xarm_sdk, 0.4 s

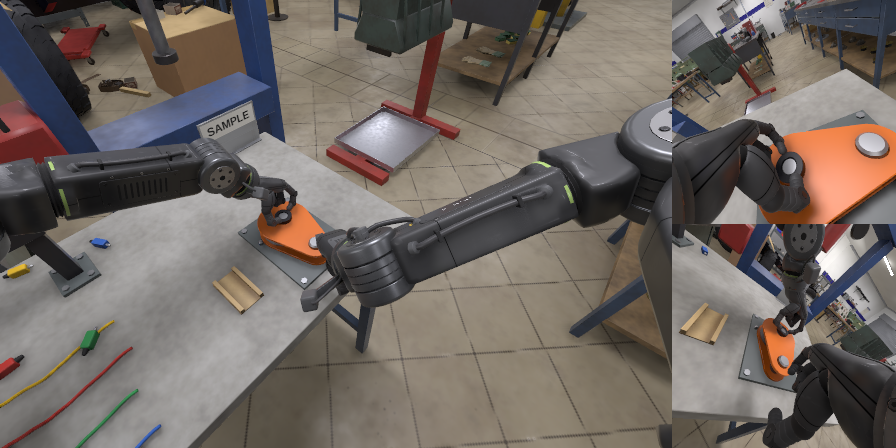R 425 9 947, 9 3 -100, 92 37 9, 30, tips 13 10 91, 13 69 91, 5 36 63, -9 34 55, -18 33 50. L 585 114 912, -15 -16 -97, -89 45 6, 18, tips 21 -17 92, 19 -58 92, 6 -37 53, -9 -36 47, -19 -36 43. Base. Head 0 49. Camera 133 0 1403, 66 0 -75, 0 -100 0
right.set_servo_cartesian([425.1, 8.9, 947.1, 174.7, 0.5, 112.0])
right.set_gripper_position(316)
right.move_thumb(12.8, 10.1, 90.6)
right.move_index(12.8, 69.1, 91.1)
right.move_middle(5.1, 36.4, 62.6)
right.move_ring(-8.7, 34.1, 55.3)
right.move_little(-18.2, 33.0, 50.3)
left.set_servo_cartesian([585.3, 113.7, 911.8, 176.2, -12.4, -116.2])
left.set_gripper_position(194)
left.move_thumb(20.5, -16.9, 91.7)
left.move_index(19.5, -58.4, 91.9)
left.move_middle(5.7, -37.5, 53.1)
left.move_ring(-8.9, -36.5, 47.1)
left.move_little(-18.6, -35.5, 42.8)
base.move(0.0, 0.0, 0.0)
head.move(0.0, 48.6)

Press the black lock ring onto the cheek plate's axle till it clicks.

right.set_servo_cartesian([425.3, 9.0, 946.9, 174.8, 0.5, 112.0])
right.move_thumb(13.3, 10.6, 90.4)
right.move_index(12.5, 69.0, 91.0)
right.move_middle(5.1, 36.4, 62.7)
right.move_ring(-8.8, 34.1, 55.4)
right.move_little(-18.0, 33.0, 50.4)
left.set_servo_cartesian([584.0, 113.5, 901.4, 176.2, -12.5, -116.2])
left.set_gripper_position(31)
left.move_thumb(21.0, -40.8, 80.8)
left.move_index(18.1, -38.8, 82.3)
left.move_middle(5.7, -37.6, 53.6)
left.move_ring(-8.6, -36.2, 47.4)
left.move_little(-18.2, -35.0, 43.1)
